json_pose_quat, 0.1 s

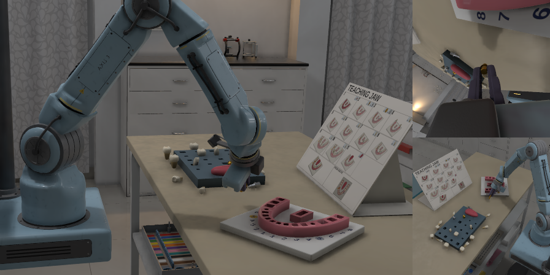R 506 -80 70, 24 51 -83, -62 -57 -53, 11. Base. Camera 41 -1372 494, 26 94 -23, 96 -26 3
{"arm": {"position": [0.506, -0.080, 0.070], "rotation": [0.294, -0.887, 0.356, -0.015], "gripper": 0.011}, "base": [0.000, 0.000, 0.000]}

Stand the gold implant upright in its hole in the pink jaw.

{"arm": {"position": [0.508, -0.108, 0.077], "rotation": [0.241, -0.934, 0.253, -0.074], "gripper": 0.008}}
